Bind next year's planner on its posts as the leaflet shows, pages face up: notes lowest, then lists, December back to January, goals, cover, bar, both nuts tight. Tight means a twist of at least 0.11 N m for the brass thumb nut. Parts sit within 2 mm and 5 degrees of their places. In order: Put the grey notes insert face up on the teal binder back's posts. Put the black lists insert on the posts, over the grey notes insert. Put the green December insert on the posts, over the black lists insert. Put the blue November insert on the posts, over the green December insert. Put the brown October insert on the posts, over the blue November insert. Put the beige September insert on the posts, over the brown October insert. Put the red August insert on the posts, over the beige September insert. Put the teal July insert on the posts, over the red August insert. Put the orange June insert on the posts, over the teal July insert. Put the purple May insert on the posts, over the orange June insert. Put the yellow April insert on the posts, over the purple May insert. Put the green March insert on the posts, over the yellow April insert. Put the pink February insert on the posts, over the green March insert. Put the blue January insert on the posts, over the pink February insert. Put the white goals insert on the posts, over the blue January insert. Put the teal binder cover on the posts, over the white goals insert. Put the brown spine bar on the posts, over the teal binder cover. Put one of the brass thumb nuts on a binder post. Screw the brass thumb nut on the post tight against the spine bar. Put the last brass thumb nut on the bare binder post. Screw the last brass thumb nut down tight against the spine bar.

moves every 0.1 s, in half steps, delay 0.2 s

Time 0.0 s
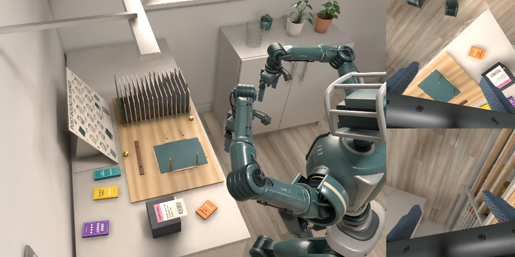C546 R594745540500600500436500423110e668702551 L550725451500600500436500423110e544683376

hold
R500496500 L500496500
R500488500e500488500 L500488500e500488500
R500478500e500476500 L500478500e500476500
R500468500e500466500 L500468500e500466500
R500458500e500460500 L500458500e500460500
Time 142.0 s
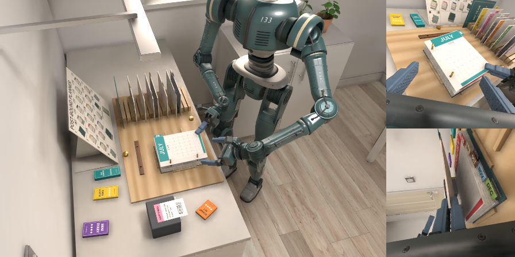C546 R515781510441514421494597522013e524755623 L525765473420546540541492591110e633715481

hold
hold
hold
hold
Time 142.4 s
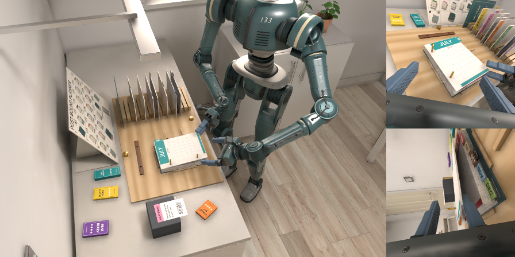C546 R515781510440514421494597522049e524755623 L525765473420546540541492591110e633715481

hold
hold
Re487496495
Re476494489
Re471490487
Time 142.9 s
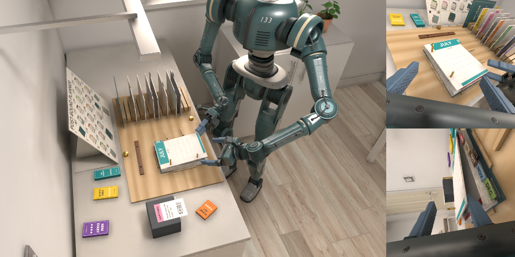C546 R515781510441514421494597522053e523755623 L525765473420546540541492591110e633715481

R504500505
R514496521
R529494539
R539490553
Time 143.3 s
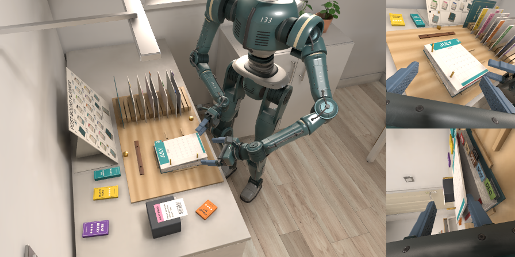C546 R516780512441514421494597522053e520753622 L525765473420546540541492591110e633715481

R539486550500498500500
R521478525499494502500
R506462494496488503500
R494436474495478504500
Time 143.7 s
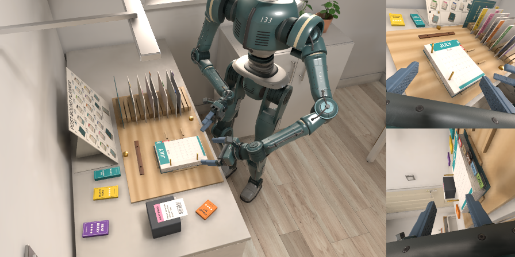C546 R523777521442514420494597522053e521754630 L525765473420546540541492591110e633715481

R489412462495470504460e435476499
R488398459494466506460e421468494
R489394458492464507460
R489394458492462507466
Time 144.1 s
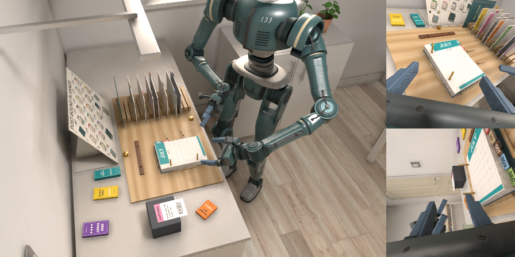C546 R521761514458510410486598517044e509749630 L525765473420546540541492591110e633715481

R489394458493462505500
R490394460493462505500
R490396463493464505500e419430472
R487402470493464508500
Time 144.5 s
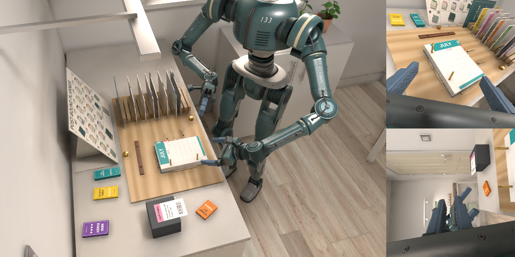C546 R519738505484503401479598506009e493739626 L525765473420546540541492591110e633715481

R485412478497466510500
R481424490499468511500
R480436498498470512500
R476452510499472515500
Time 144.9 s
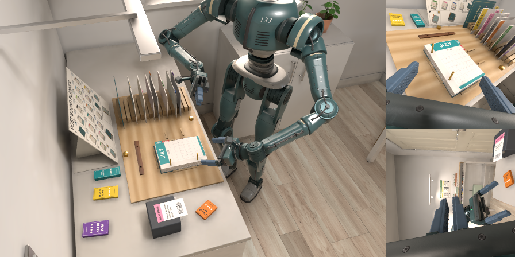C546 R516720501509500400472596497009e477722623 L525765473420546540541492591110e633715481

R473464520502474517500
R469476531503476520500
R466486541502478522500
R463500553503482524500
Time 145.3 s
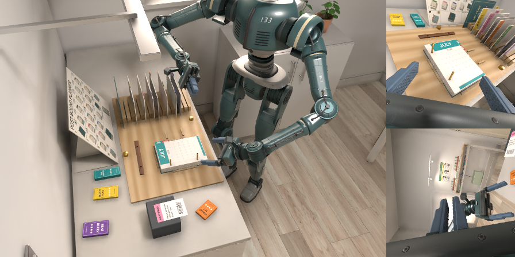C546 R511711504528503404462592491009e469706628 L525765473420546540541492591110e633715481

R460512562505484528500
R458524573507486529500
R454534582506488531500
R452542588506488531500
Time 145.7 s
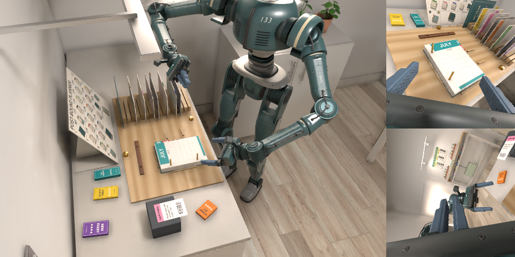C546 R502713517538512408446583489009e468696641 L525765473420546540541492591110e633715481

R451546591507490533500
R451548591507490533500
R451548591507490533500
R451548591507490533500
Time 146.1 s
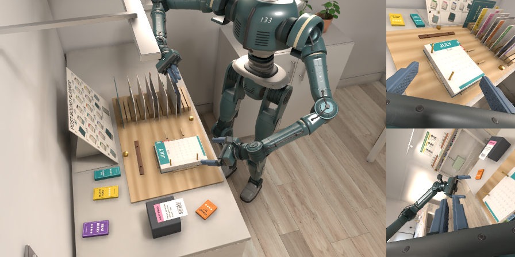C546 R492722536540526412428569488009e472692658 L525765473420546540541492591110e633715481

R448548592507490533500
R448548592507490533500
R448548592510490533500
R448548592510490533500
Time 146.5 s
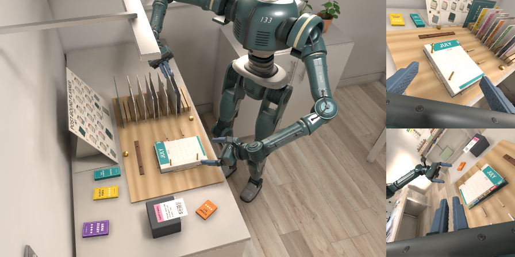C546 R481732556538539416415550485009e479685671 L525765473420546540541492591110e633715481

R448548592507490533500
R448548592507490533500
R448546592507490533500
R448546592508490532500
